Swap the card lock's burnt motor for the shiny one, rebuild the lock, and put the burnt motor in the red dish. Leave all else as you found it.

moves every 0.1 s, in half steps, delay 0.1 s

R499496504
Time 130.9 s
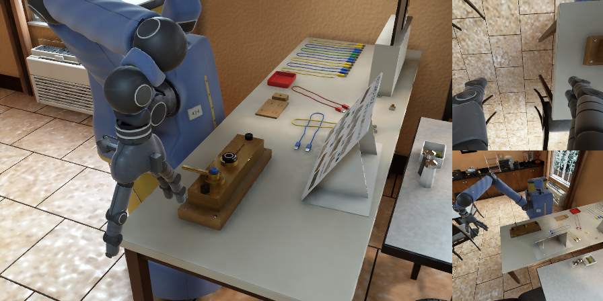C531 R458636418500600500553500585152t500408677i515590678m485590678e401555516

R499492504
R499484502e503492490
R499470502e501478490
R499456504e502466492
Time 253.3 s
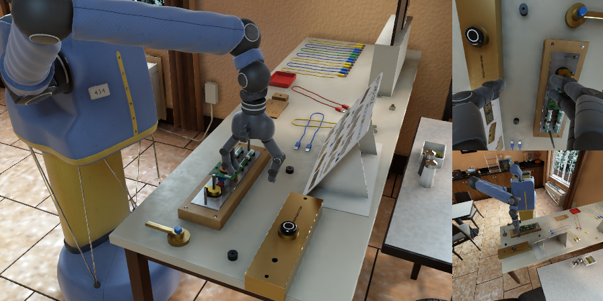C531 R513665498500600500409500542086t500444676i515553678m485553678e409553474

R446498594m500501500
R447498593
R452510584
R464528564
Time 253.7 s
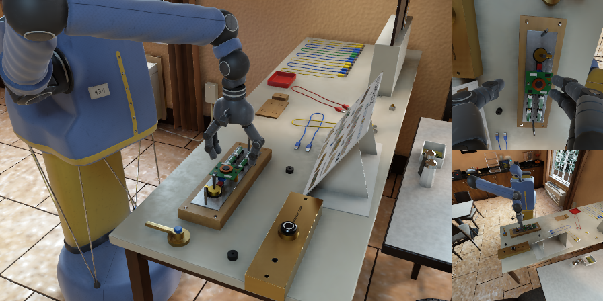C531 R500665520499600500410499543089t500444676i515555678m485555678e406551473

R478542544e514520494
R490544520e516522495
R498530506e511522491
R499512502
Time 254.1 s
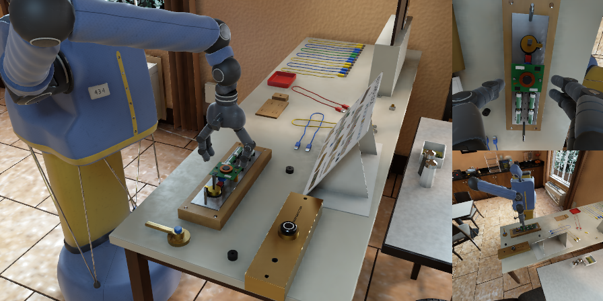C531 R496674527498600500410498543089t500444676i515555678m485555678e408554473

hold
R499498504
hold
hold
R499512502t500501500i500499500m500499500
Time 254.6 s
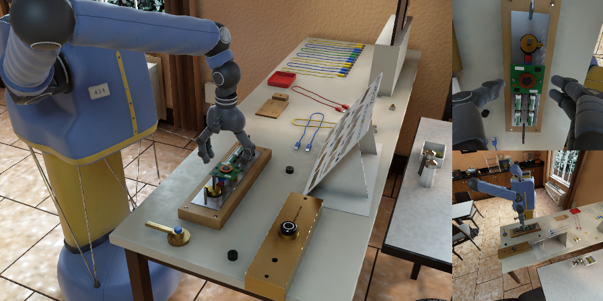C531 R496675527498600501410498543089t500444676i515555678m485555678e409555472

R499524502t500504500i500497500m500497500
R501528502t500502500
R501524502t500503500i500497500m500497500
R499518502t500500501i500499500m500499500
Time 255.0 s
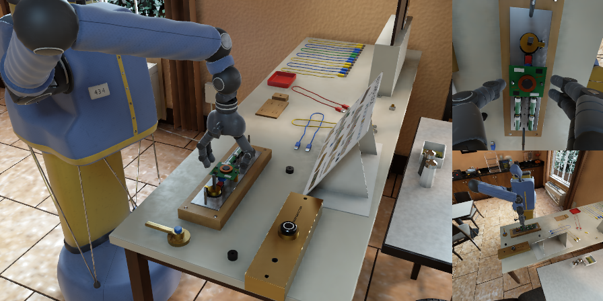C531 R496679527498600501410498543085t500446676i515553678m485553678e410558471

R499512502t500500501
R499506502t500499500
hold
hold
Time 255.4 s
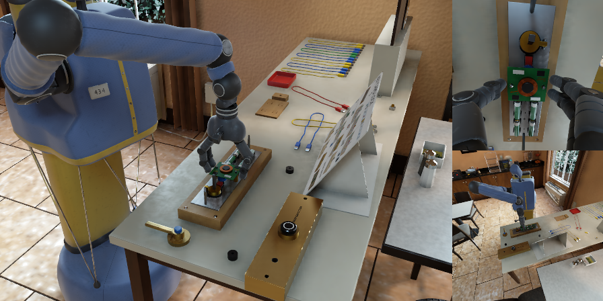C531 R496682527498600501410498543084t500446677i515552678m485552678e411560470

Rt500504500i500496500m500496500
Rt500505500i500495500m500495500
Rt500505500i500495500m500495500
Rt500505500i500495500m500495500
Rt500500499i500499500m500495500
Rt500502500i500498500m500498500
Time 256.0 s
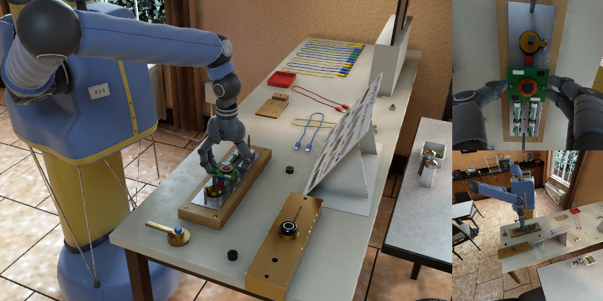C531 R496682527498600501410498543075t500450677i515548678m485548678e411560470

Rt500503500
Rt500504500
Ri500498500
Rm500498500
hold
R501496502
R501490502
R499484502
R499482502
R501480502
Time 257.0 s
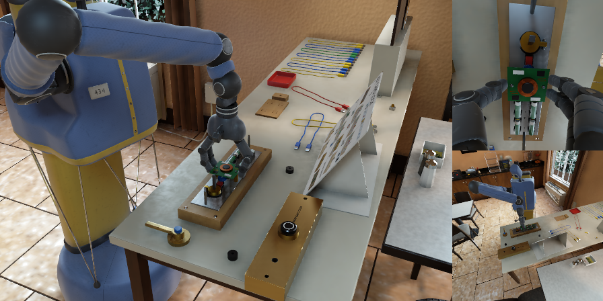C531 R496681527498600501410498543075t500450677i515548678m485548678e411559470

R502472501
R507466492
R524474461e491490502
R542488431e498500499
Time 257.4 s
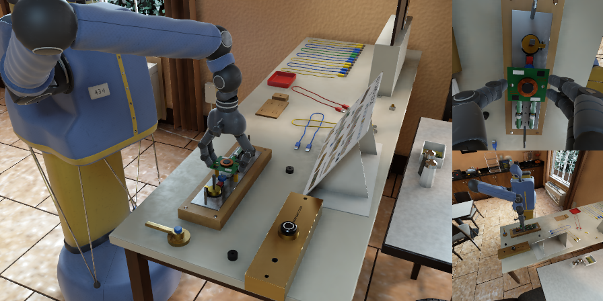C531 R497677527498600501410498543075t500450677i515548678m485548678e409557471

R553498414e505508497
R555500408
R556498406
R555496408
